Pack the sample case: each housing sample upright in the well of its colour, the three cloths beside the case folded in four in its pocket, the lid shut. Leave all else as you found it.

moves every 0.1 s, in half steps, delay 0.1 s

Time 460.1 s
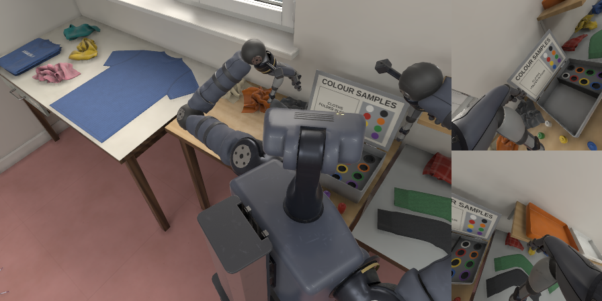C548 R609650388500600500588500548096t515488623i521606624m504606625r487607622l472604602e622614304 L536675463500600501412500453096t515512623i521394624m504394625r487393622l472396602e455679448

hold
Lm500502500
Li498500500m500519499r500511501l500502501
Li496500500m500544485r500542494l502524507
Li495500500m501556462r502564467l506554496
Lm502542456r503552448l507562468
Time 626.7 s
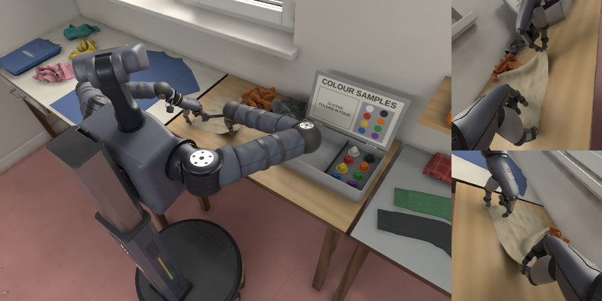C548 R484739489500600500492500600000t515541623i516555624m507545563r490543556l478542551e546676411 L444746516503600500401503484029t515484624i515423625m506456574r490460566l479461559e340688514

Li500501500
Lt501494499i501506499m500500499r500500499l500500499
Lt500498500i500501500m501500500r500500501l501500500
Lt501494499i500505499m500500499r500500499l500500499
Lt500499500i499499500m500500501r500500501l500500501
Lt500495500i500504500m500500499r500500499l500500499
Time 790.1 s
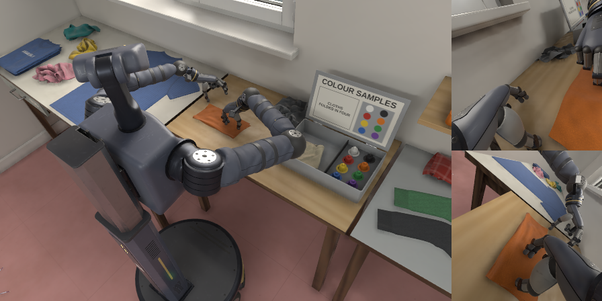C548 R486746506499600500424500565050t514514624i524579625m506579625r490540566l479539559e537692420 L468744557526594480406520474080t515501624i524406626m507406625r490460566l479461560e364694522

L503504486
L506504483
L504504482t502500500
L504504482
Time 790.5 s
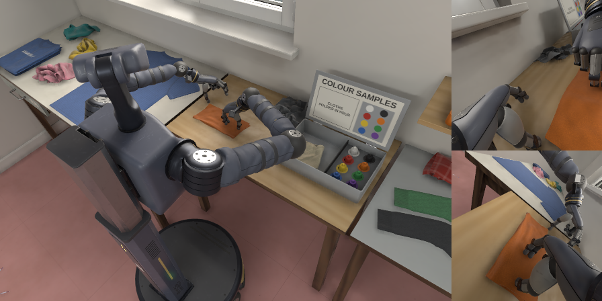C548 R486746506499600500424500565050t515514624i524579625m506579625r490540566l479539559e537692420 L468744554526595480406520474080t514501624i524406626m507406625r490460566l479461560e364693522

L503504483
L503504483
L503502483
L503502483
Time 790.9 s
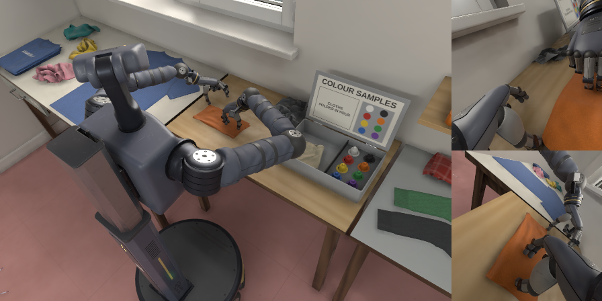C548 R486746506499600500424500565050t515514624i524579625m506579625r490540566l479539559e537692420 L469744551526595480406520474079t515500624i524406626m507406625r490460566l479461560e363693522

L503500486
L501498487t502501501
L501498493
Rm500501499 Lt500501500
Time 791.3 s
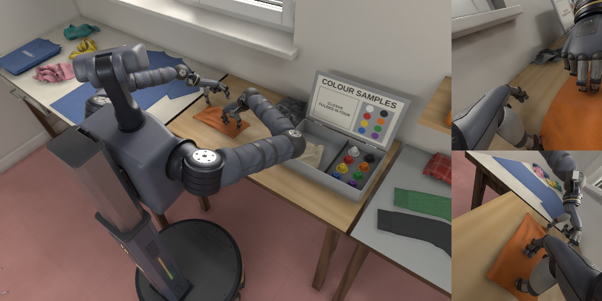C548 R486746506499600500424500565050t515514624i524579625m506579625r490540566l479539559e537692420 L470744548526595480406520474080t516501624i524406626m507406625r490460566l479461560e362693522

Rt501499500 Lt499499500
hold
Rm500500501
hold
Rt501500500
L501498499
L500498497
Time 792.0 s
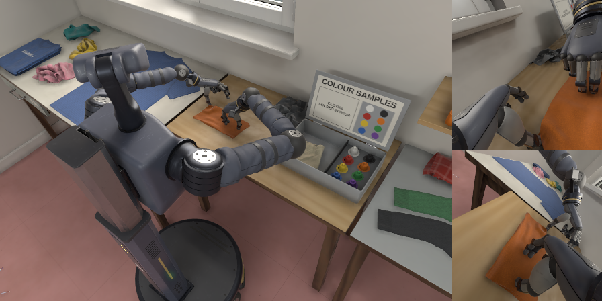C548 R486746506499600500424500565050t515514624i524579625m506580626r490540566l479539559e537692420 L470744548526594480406520474080t515501625i524406626m507406625r490460566l479461560e362693522

L500496494
L501494493
Rm500499500 L503492491
L503492491
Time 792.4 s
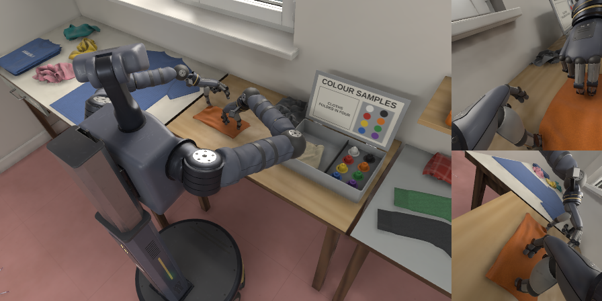C548 R486746506499600500424500565050t515514624i524579625m506580626r490540566l479539559e537692420 L470743546526594480406520474080t515501625i524406626m507406625r490460566l479461560e361693522

Rm500499499 L503492489
L504492487e497488503
L503494489
Rm500501500 L503492489
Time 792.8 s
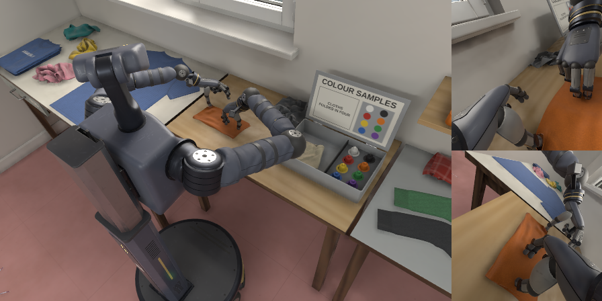C548 R486746506499600500424500565050t515514624i524579625m506579625r490540566l479539559e537692420 L471741544526594480406520474080t515501625i524406626m507406625r490460566l479461560e361691522

L503496486
L504496487
L504498487
L504498487
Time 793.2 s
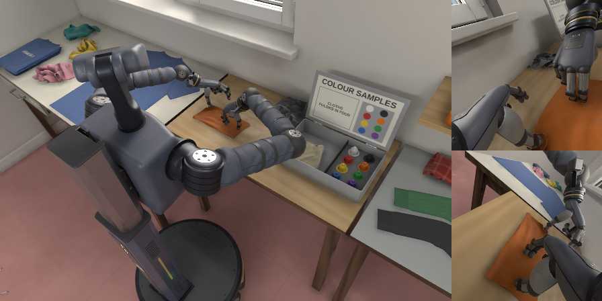C548 R486746506499600500424500565050t515514624i524579625m506579625r490540566l479539559e537692420 L471741541526594480406520474080t515501625i524406626m507406625r490460566l479461560e361690522

Rt500501500 L503500486
L503500486
L503500489
L501500490
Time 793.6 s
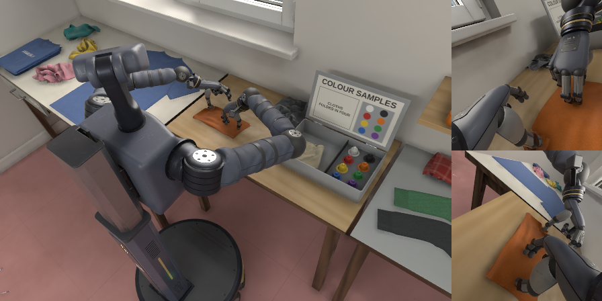C548 R486746506499600500424500565050t515514624i524579625m506579625r490540566l479539559e537692420 L472741538526594480406520474080t515501625i524406626m507406625r490460566l479461560e360690522

L501500493
L503500494
hold
hold
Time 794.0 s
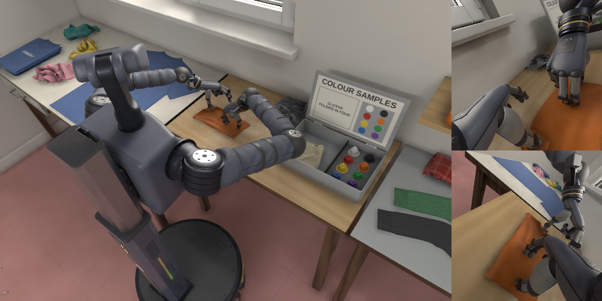C548 R486746506499600500424500565050t515514624i524579625m506579625r490540566l479539559e537692420 L472741537526594480406520474080t515501625i524406626m507406625r490460566l479461560e360690522

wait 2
L499500501
L497500506
L496498510
L497498514
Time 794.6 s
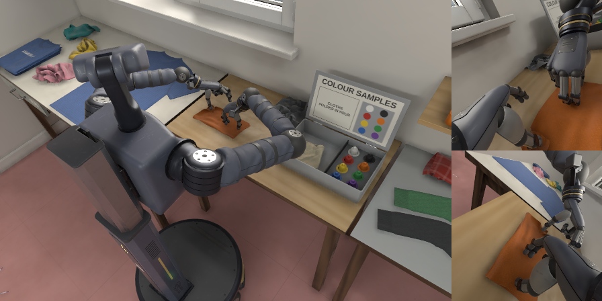C548 R486746506499600500424500565050t515514624i524579625m506579625r490540566l479539559e537692420 L472741538526594480406520474080t515501625i524406626m507406625r490460566l479461560e360690522

L496498518
Rt500500501 L496498521
L495498523
L496498521
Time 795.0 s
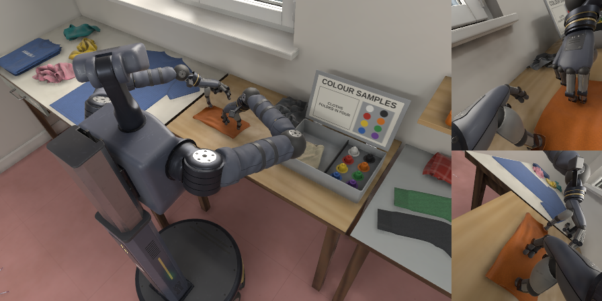C548 R486746506499600500424500565050t515514625i524579625m506579625r490540566l479539559e537692420 L471740542526594480406520474080t515501625i524406626m507406625r490460566l479461560e361690522

L496498521
Rt499500500 L497498523
Rt499500499 L496496524
L495496523
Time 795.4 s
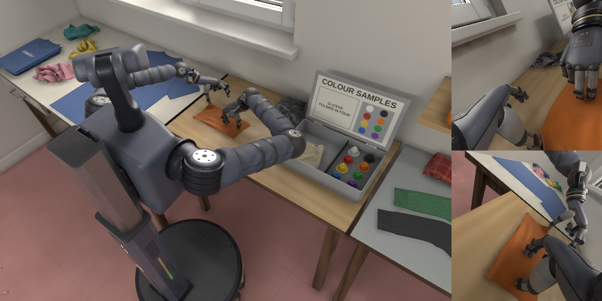C548 R486746506500600500424500565050t515514625i524579625m506579625r490540566l479539559e537692420 L470739547526594480406520474080t515501625i524406626m507406625r490460566l479461560e362691522

Rt500500499 L495496520
L493496518
L494494517504502501500
L493490516507504504500
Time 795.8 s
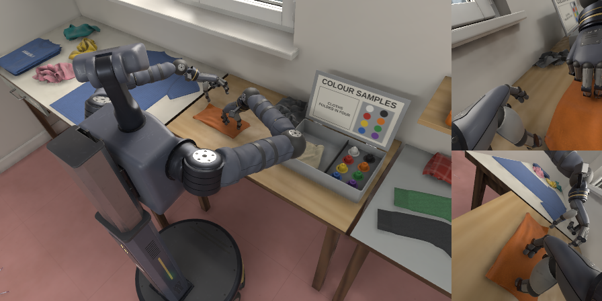C548 R486746506499600500424500565050t515514624i524579625m506579625r490540566l479539559e537692420 L469739551526595480406520474080t515501625i524406626m507406625r490460566l479461560e362691523

L492486514507504504500
L492484514507504504500
L492486511506506506500
L493488510504504504500
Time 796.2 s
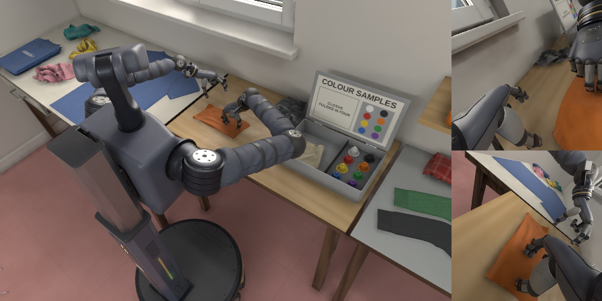C548 R486746506499600500424500565050t515514624i524579625m506579625r490540566l479539559e537692420 L467736554522596484404518478080t515501625i524406626m507406625r490460566l479461560e362689523

L496490507504502501500
L496492504503502500500
L499496501501502501500
Rt500500501
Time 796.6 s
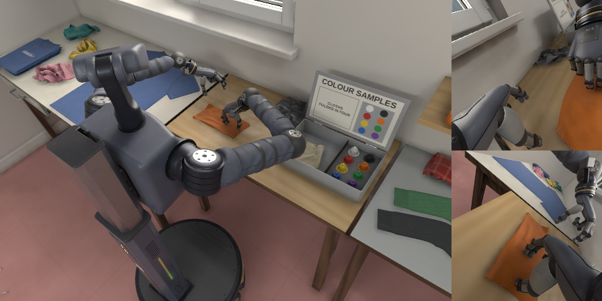C548 R486746506499600500424500565050t515514624i524579625m506579625r490540566l479539559e537692420 L466734556520597486403518481080t515501625i524406626m507406625r490460566l479461560e362688524

hold
hold
R500502500 L494498500
L489496503501502501500t500497500i500502500m500502500l500500499
R497504503 L479492507504506501500t500499500l501500500
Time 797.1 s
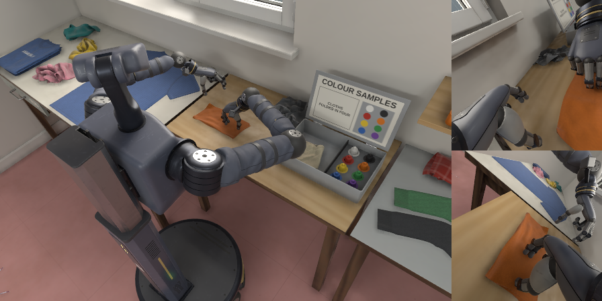C548 R486746506499600500424500565050t515514625i524579625m506579625r490540566l479539559e537692420 L466734556520597486403517481080t515501625i524406626m507406625r490460566l479461560e362688524

R496504504 L470488510504510501500t500498500
R492504509 L462484510506512503500t500491500i500505500m500506499r500500498l500500498
R486504514t500502499 L458482509507514504500t500498500i500504500m500505500r500500501l500501500e473480496
R482504519t500504499i500498500m500499500 L455482509509514503500t500498499i500504500m500505500r500500501
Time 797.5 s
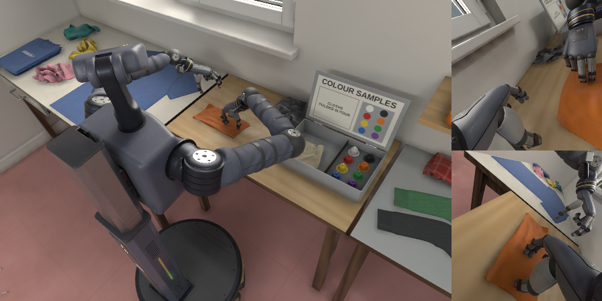C548 R485746507500600500424500565052t515512625i524579625m506579625r490540566l479539559e536692421 L460732557518598488402516487073t515497625i524409626m507409625r490460566l479461559e359686523

R479502519t500509499i500496500m500497500r500501498l500501498 L455482506509514503500t499499500i500504500m500505501r500500501l500500501
R479502519t501513498i500494499m500495499r500500497l500500497 L455482503506514503500t500498500i500504500m500504500
R480502520t500509499l501500497 L455484503506514503500t500496500i500504500m500504500
R480502520i500497500m500497500r500500497l501500497 L453486502506512500500i500503500
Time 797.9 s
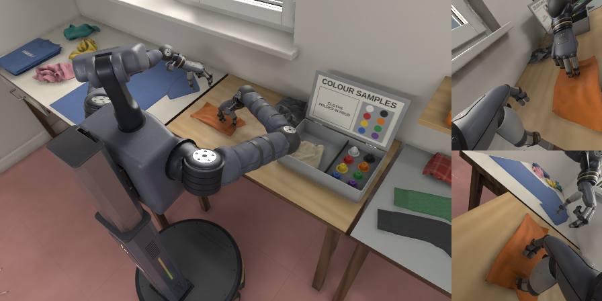C548 R481747511500600500424500565042t515519624i524575625m506577625r490540565l479539558e533692425 L450728559515599493401515499064t515494625i524414626m507416626r490460566l479461560e353683522

R479502521t500500501m500498501r500500497 L453486499506512500500t500497500i500504500m500503500
R480502520t500499501l500501498 L450486496506514500500t500496500
R479502519i500499500r500501498e485496519 L452486495504514501500t500495500m500503500
R482502519m500499500r500501500l500500501e486494517 L458488495503512500500t500488499i500505500m500506499r500500497l500500498
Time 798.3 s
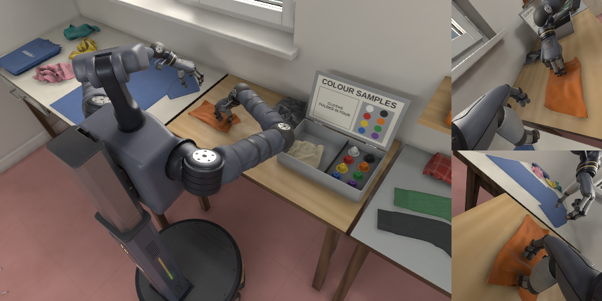C548 R476747515499600500424500565036t515522624i524572625m506573625r490540561l479540555e529693430 L440725559514599496401514509056t515490625i524419626m507419625r490460566l479461559e346681519

R485502516r500501501 L465490496503512500500t500499500i500501500m500501500r499500500l501500500
R490502510r499500502l500500502 L473494496503508500500t500495499i500504499m500503499r500500499l500500499
R493502507r499500502l500500502 L484496496503504500500t500503500i500499500m500498500r500500502l500500501
R497498503r500500502 L493498499t500502500l500500501
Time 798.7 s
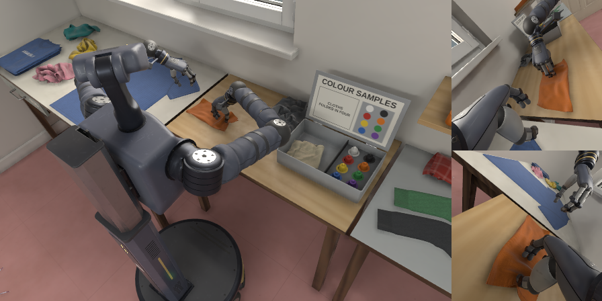C548 R473746518499600500424500565036t515521624i524571625m506572625r490541562l479540556e526692433 L432723558514599497402514517045t515483624i524422625m507423625r490460565l479461559e340679517

R500490500 Lr500500501
R504480499t500496500i500505500m500504500r500500502l500500502
R508470494501502499500t500493500i500508500m500507500r500500502
R518460484501508499500
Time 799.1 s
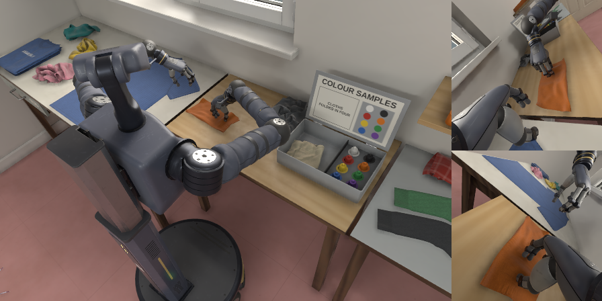C548 R473745518499600500424500565037t515521624i524572625m506573625r490541564l479540558e526691433 L431722558514599498403514518049t515485624i524421626m507421625r490460566l478461560e340679517

R528454474500516500500r500499501
R545450466499524501500l501499501
R555448459500530500500
R560450456499532499500e552462442
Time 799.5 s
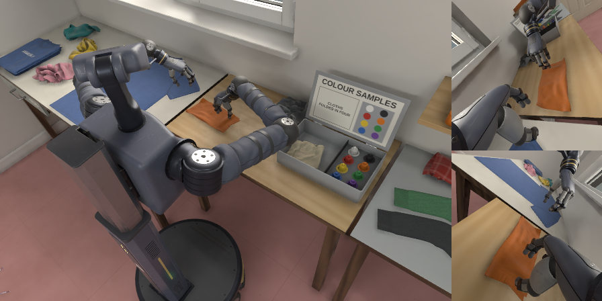C548 R479735514500600500431500573049t515515624i524579625m506579625r490540566l479539559e533686427 L431722558514599498403514518050t515485624i524421626m507421625r490460566l479461560e340679517

R559458454499532499500e545464443
R548472463500526500500e532476453 L499500499
R534484474499516501500
R517492489499508501500
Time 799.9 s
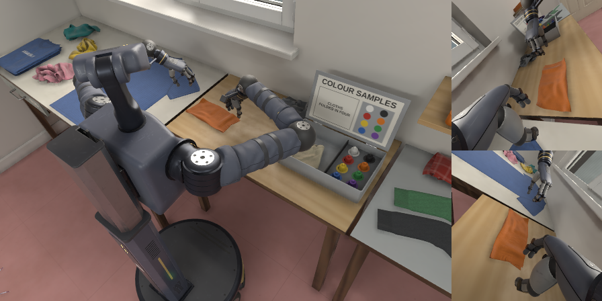C548 R491726504500600500450500587050t515515624i524579625m506579625r490540566l479539560e544679414 L431722558514599498403514518050t515485624i524421626m507421625r490460566l479461560e340679516

R506498497
hold
hold
hold
